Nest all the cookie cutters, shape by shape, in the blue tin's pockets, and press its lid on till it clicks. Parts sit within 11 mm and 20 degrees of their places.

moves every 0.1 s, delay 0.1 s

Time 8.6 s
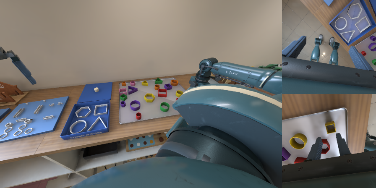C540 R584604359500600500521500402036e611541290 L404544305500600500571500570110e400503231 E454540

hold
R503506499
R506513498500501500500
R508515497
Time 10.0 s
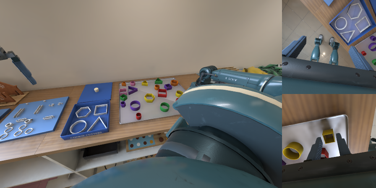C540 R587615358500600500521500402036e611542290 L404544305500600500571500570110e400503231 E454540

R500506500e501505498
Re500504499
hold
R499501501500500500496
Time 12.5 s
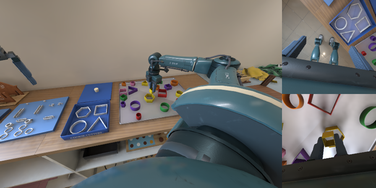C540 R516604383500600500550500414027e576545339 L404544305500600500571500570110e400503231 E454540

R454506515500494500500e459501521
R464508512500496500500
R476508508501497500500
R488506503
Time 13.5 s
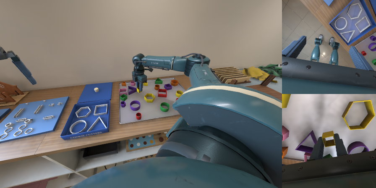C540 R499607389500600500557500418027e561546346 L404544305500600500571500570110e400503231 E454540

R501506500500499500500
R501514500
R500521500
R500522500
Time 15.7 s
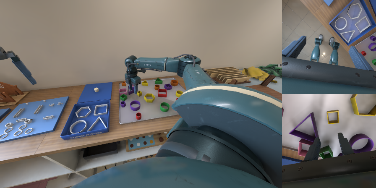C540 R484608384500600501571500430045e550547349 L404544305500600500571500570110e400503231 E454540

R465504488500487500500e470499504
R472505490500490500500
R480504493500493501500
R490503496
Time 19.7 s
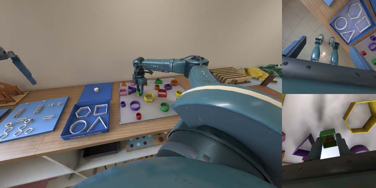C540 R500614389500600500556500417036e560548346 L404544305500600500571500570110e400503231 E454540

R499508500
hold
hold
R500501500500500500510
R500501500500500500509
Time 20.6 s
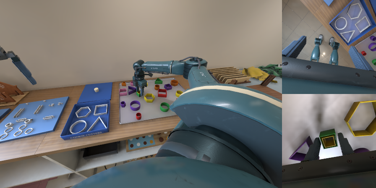C540 R500616389500600500557500418045e560549346 L404544305500600500571500570110e400503231 E454540

R505479502
R521478508500502500500
R539484515500505500509
R548492518500507500500
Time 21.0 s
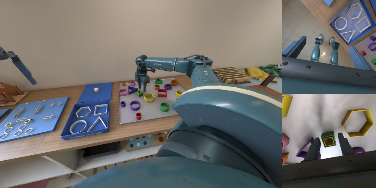C540 R509608392500600500553500416045e566546344 L404544305500600500571500570110e400503231 E454540

R549497518500507500500
R549500518500507500500
R549500518500507500500
R550500519500507500500
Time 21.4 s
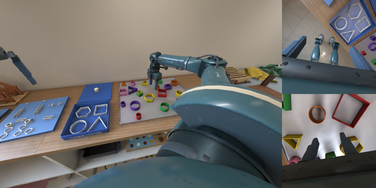C540 R531607400500600500544500410054e575546339 L404544305500600500571500570110e400503231 E454540

R549500518500507500500
R549503518500507499500
R546506517500507499500
R536508514500505500500
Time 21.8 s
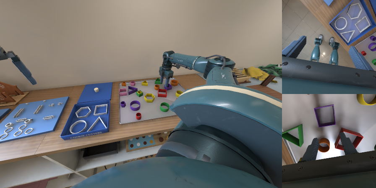C540 R552609407500600500534500406054e579546337 L404544305500600500571500570110e400503231 E454540

R525508510500503500500
R512505505
hold
R500500500
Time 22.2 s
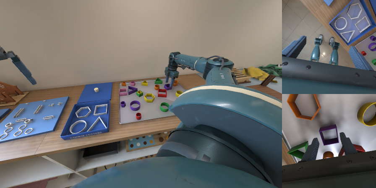C540 R559611409500600500532500405054e578546338 L404544305500600500571500570110e400503231 E454540

hold
R500501499
R499507499501501500500
R499513499
R500513499500501500500
R500509500500500500489
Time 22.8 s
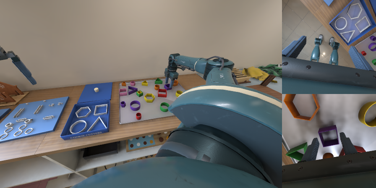C540 R559614409500600500531500405054e578547338 L404544305500600500571500570110e400503231 E454540

R500506500
hold
hold
R499501500500500500496
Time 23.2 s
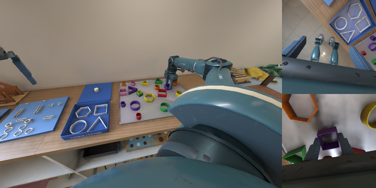C540 R559616409500600500531500405045e578547338 L404544305500600500571500570110e400503231 E454540

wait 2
R500501500
hold
R500499500
R500488500
R498476500
R484471494500499500500
R469473488500497500500
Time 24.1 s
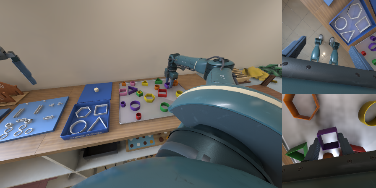C540 R556608408500600501531501405045e579546337 L404544305500600500571500570110e400503231 E454540

R457483485500494500500
R450493482499492500500
R448499481499492500500
R448500481500492500500
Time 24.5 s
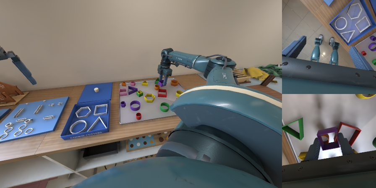C540 R538603402500600500540500408045e577545339 L404544305500600500571500570110e400503231 E454540

R448500481500493500500
R448501481499493501500
R449504481499492501500
R452506483500493500500e475501511
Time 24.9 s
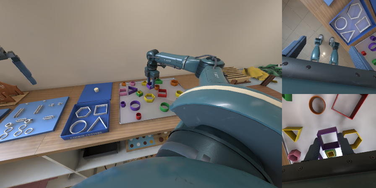C540 R515604394500600500550500413045e568547343 L404544305500600500571500570110e400503231 E454540

R461508486500495500500
R474509490500496500500
R488507495
R496502499
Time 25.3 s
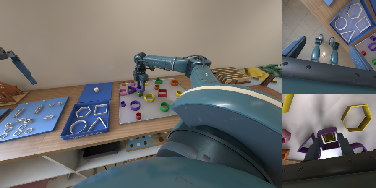C540 R500607389501600500557500418045e561548346 L404544305500600500571500570110e400503231 E454540

R500500500500500501500
hold
hold
R501502500
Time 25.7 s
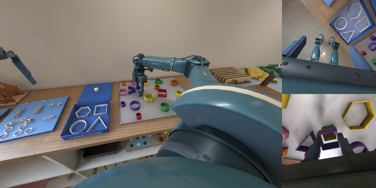C540 R499607389500600500557500418045e561548346 L404544305500600500571500570110e400503231 E454540

R501505500
R501513500
R501519500
R500519501
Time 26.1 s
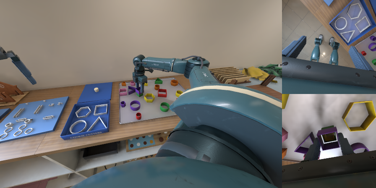C540 R500611389500600500557500418045e561549346 L404544305500600500571500570110e400503231 E454540

R500515500
R500509499
hold
hold
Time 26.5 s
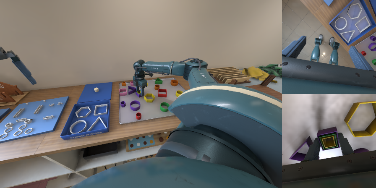C540 R500616389500600500557500418045e560551346 L404544305500600501571500570110e400503231 E454540

hold
R499502500500500500510
R499502500500500500509
hold
hold
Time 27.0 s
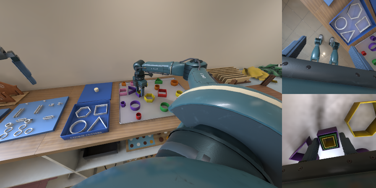C540 R500617389500600500557500418054e560551346 L404544305500600500571500570110e400503231 E454540

R500494500
R499484500
R489479502500503500500
R472482504500509500500
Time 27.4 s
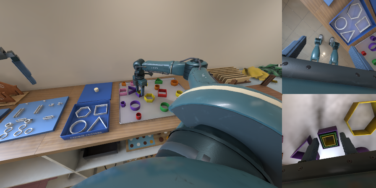C540 R499612389500600500556500417054e559549347 L404544305500600500571500570110e400503231 E454540

R460489505500513500509
R457495506500516499500
R458499506500516500500
R459502506501515500500
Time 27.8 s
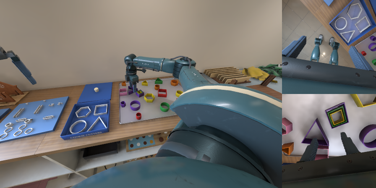C540 R480608392500600499535499406063e542550350 L404544305500600500571500570110e400503231 E454540

R465504506501513500500
R472506504501510500500
R483505502501506500500
R493502501
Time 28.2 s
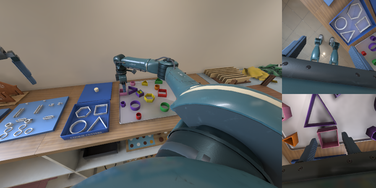C540 R468610394501600500521500402063e528551350 L404544305500600500571500570110e400503231 E454540

hold
hold
hold
R500507500
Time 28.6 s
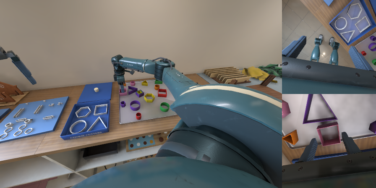C540 R467610394500600500520500402063e527551350 L404544305500600500571500570110e400503231 E454540

R501513500500501501500
R501514500
R501510500500500500489
R500506499
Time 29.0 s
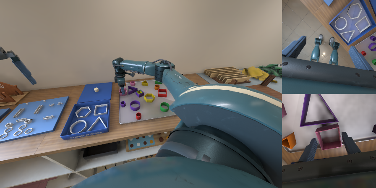C540 R467615394500600500519500402062e527554349 L404544305500600500571500570110e400503231 E454540

hold
R500501500
R500501500499500500496
hold
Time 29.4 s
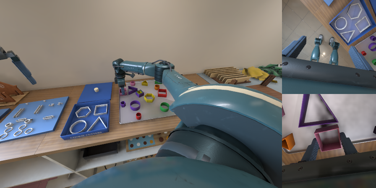C540 R467616394500600500519500402054e527554349 L404544305500600500571500570110e400503231 E454540

R500501500500500500500
hold
hold
R500486500
